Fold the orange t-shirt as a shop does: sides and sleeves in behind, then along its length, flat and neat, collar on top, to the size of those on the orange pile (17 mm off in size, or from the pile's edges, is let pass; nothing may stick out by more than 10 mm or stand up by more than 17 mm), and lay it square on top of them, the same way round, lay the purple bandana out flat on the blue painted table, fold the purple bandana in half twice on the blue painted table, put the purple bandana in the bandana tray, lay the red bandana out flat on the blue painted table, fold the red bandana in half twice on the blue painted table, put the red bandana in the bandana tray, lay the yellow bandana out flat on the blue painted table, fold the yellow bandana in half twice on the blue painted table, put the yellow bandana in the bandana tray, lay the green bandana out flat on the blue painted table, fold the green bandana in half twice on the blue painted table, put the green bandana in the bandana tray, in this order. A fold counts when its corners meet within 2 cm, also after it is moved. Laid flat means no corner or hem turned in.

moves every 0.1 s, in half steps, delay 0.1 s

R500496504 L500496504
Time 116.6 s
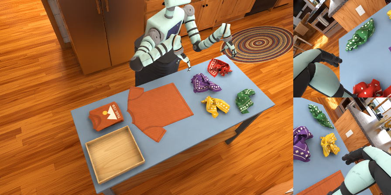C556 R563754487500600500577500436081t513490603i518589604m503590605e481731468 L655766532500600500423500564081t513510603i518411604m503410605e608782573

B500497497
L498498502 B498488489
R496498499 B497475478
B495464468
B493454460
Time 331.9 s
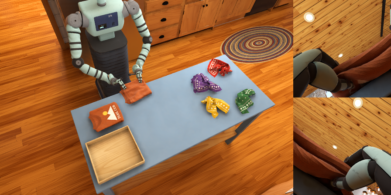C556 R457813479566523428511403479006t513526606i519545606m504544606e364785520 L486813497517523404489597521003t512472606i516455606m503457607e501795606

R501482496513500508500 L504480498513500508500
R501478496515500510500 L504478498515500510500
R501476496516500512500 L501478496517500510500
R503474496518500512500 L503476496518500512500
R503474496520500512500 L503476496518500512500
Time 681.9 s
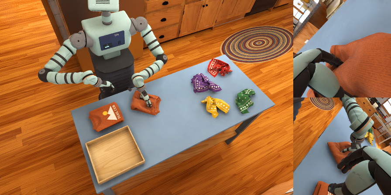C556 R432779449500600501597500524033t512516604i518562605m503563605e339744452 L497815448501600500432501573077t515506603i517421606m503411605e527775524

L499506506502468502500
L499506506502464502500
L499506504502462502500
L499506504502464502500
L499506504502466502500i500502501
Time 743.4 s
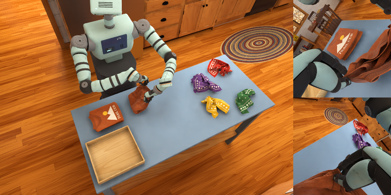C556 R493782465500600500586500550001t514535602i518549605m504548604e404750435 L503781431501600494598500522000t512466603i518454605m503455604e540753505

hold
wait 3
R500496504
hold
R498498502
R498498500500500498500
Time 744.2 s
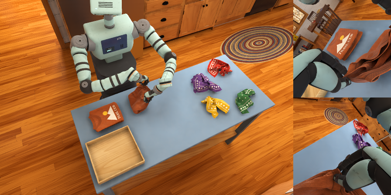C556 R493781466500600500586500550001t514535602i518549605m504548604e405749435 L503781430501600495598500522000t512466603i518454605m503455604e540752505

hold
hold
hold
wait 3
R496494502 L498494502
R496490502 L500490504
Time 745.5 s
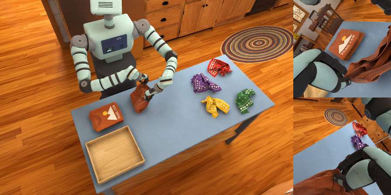C556 R493777466501600500586499551001t514535602i518549605m504548604e405747434 L503777431501600495597500524000t512466603i518454605m503455604e541750505

R494464503 L503466506500496500500
R495462505500498500500 L503464508500496500500
R495464505 L503462508502496500500
R495464505500498500500 L505462507502494500500
R495462505 L503464508
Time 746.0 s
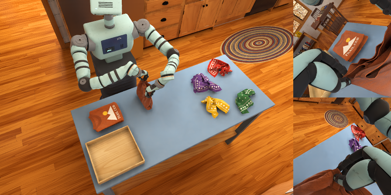C556 R492768466501600500585499553001t514535602i518549605m504548604e405741432 L505768433501600496596500528000t512466603i518454605m503455604e544745506

R494462503500498500500 L501464506500496500500
R494466503500496500500 L503464506500494500500
R496468502 L503466506
R496470502 L503470506500498500500
R496474502 L503476506502496500500
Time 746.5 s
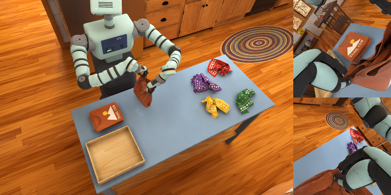C556 R491759467501600500584499554001t514535602i518549605m504548604e406735431 L506759434501600496595500532000t512466603i518454605m503455604e546740506

R497478504500498500500 L500478504
R496484502 L499484504
R496490502 L499490504
R498494502 L498494502
hold
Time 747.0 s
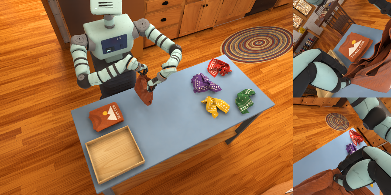C556 R491755467501600500583499555001t514535602i518549605m504548604e406731431 L507755435502600497594500533000t512466603i518454605m503455604e547737506

hold
hold
B500499500
R496496502 B500492500
B500479500
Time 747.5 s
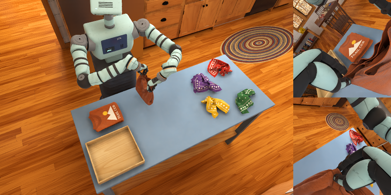C556 R491755467500600500583500555001t514535602i518549605m504548604e406731431 L507755434501600497594500533000t512466603i518454605m503455604e547737506

B500465500
R483496494500500498500 B500453499
L483494494 B500446499
B500443499
B500446500
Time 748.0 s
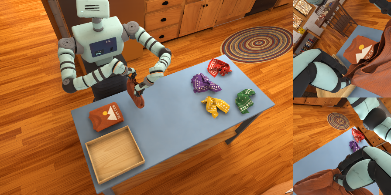C556 R468755456501600500583499555001t514535602i518549605m504548604e386731422 L484755423502600497594499533000t512466603i518454605m503455604e528737497

B500453500
B500463499
B500477499
B500491500
hold
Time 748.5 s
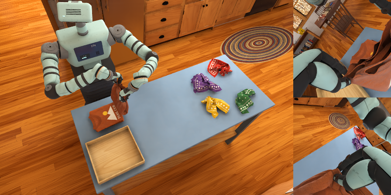C556 R450755447501600500584499555001t514535602i518549605m504548604e367731412 L465755414502600497594499533000t512466603i518454605m503455604e508737487

hold
hold
hold
hold
hold
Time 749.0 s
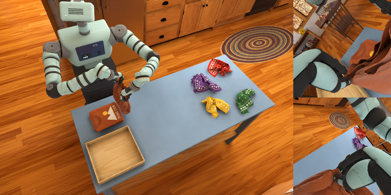C556 R451755448501600500584500555001t514535602i518549605m504548604e366731412 L467755415501600497594500533000t512466603i518454605m503455604e507737487

hold
hold
hold
hold
hold
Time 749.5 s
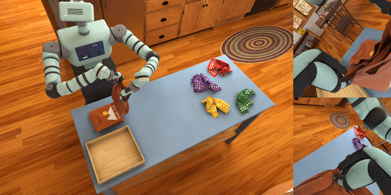C556 R451755448501600500584500555001t514535602i518549605m504548604e366731412 L467755415501600497594500533000t512466603i518454605m503455604e507737487

hold
hold
hold
hold
hold
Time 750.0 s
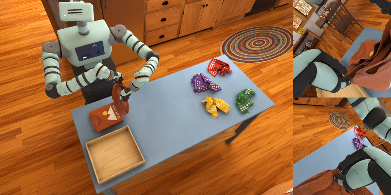C556 R451755448501600500584500555001t514535602i518549605m504548604e366731412 L467755415501600497594500533000t512466603i518454605m503455604e507737487

hold
R496498500 L496494500
R496500500
R496500500 L496492500
R496500500 L496492499
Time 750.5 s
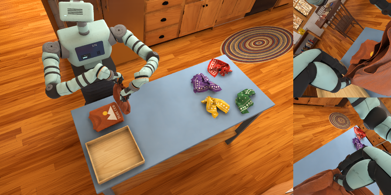C556 R451756448501600500584500555001t514535602i518549605m504548604e366731412 L467755415501600497594500533000t512466603i518454605m503455604e507736487

R496500500 L496490499
R496500500 L498490498
R494500501 L498490498
R494500501500500502500 L496492499
L496492500
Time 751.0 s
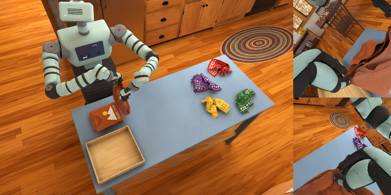C556 R450756447500600500584500555001t514535602i518549605m504548604e365732412 L467753414501600497594500533000t512466603i518454605m503455604e507735486

R498498502
R498498502 L498494500
hold
hold
hold
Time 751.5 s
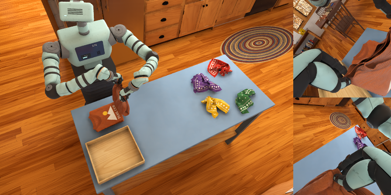C556 R450757447500600500584500555001t514535602i518549605m504548604e365732412 L466752413501600497594500533000t512466603i518454605m503455604e506735485

hold
hold
hold
hold
hold
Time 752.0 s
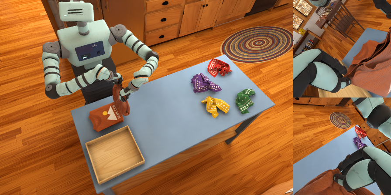C556 R450757447500600500584500555001t514535602i518549605m504548604e365732412 L466752413501600497594500533000t512466603i518454605m503455604e506735485

hold
R496500500 L496500502
R494502501 L496502500
R494506499 L494504499
R492508497500498498500 L492508499500498500500
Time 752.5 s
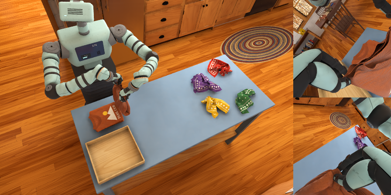C556 R450757447500600500584500555001t514535602i518549605m504548604e365732412 L466753413502600497594500533000t512466603i518454605m503455604e506735485

R492510497 L492510499
R492512497502500498500 L492510499
R490512499 L490510499500500498500
R492510499 L490510497
R492508499502500498500 L492510497502500498500
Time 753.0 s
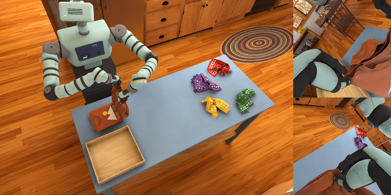C556 R448761446501600501583499555001t514536602i518549605m504548604e362736411 L464757412502600497594499534000t512466603i518454605m503455604e505737485

R492510499503500496500 L492510499501500496500
R494510499503500494500 L492508499501498494500
R494510499503500494500 L492508499501498494500
R492510499503500494500 L492508499503500492500
R492510499505500493500 L492508499503500492500
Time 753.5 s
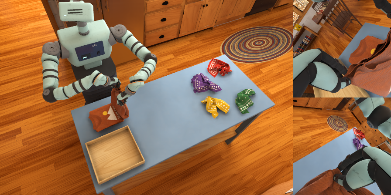C556 R447765445506600504583493555000t514536602i518549605m504548604e358741412 L463760411507600499594494534000t512466603i518454605m503455604e504738483

R494508499505500493500 L492508499503498492500
R494506501503500494500 L494506501503498492500
R496504500501500496500 L496502500
R498502500502500498500 L496500502500500498500
L498500502500500498500
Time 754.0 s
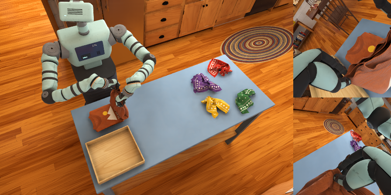C556 R446767445511599507582487555000t514536602i518549605m504548604e355746412 L461763411513599501593487535000t512466603i518454605m503455604e502737481

L498498502
hold
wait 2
B500499500
B500490500
B500476500
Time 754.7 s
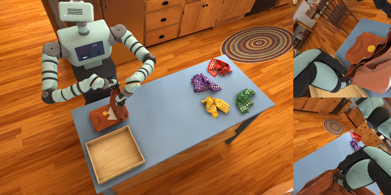C556 R446767445511599507583486555000t514536602i518549605m504548604e354747412 L461763411514599501593487535000t512466603i518454605m503455604e502737481

B500462499
B500455499
B500457499
B500467500
B500482500
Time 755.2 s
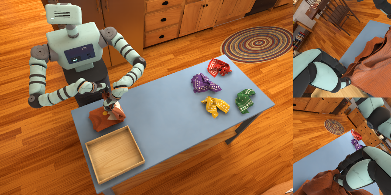C556 R426767435512599508583486555000t514536602i518549605m504548604e336747404 L442763401515599501593486535000t512466603i518454605m503455604e484737472

R520498514
hold
hold
hold
hold
